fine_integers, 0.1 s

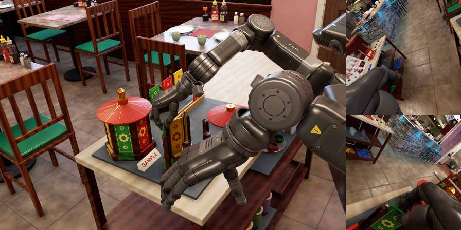R 588 -75 189, 15 3 -99, 98 16 15, 0, tips 15 41 124, 23 54 125, 7 54 125, -11 43 56, -22 42 51. L 410 380 344, 0 0 -100, -100 0 0, 96, tips 15 12 123, 21 -106 124, 4 -106 125, -13 -107 122, -28 -104 102. Base. Camera 360 788 748, 19 -84 -51, -98 -18 -8
58812,-7456,18917,19699,23215,1807,0,1466,4113,12374,2332,5362,12537,659,5373,12514,-1056,4272,5618,-2201,4201,5079,41047,38045,34432,-22219,22198,-42,9600,1501,1197,12309,2112,-10564,12424,397,-10618,12530,-1256,-10692,12154,-2816,-10437,10222,0,0,0

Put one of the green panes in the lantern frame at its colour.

58810,-7487,16931,19711,23211,1819,0,2098,8416,9572,1777,2862,11140,380,3077,11014,-1079,4299,5613,-2126,4116,5146,41061,38045,34422,-22220,22200,-36,9600,1501,1197,12309,2112,-10564,12424,397,-10617,12530,-1257,-10692,12154,-2816,-10436,10223,-12,-5,0
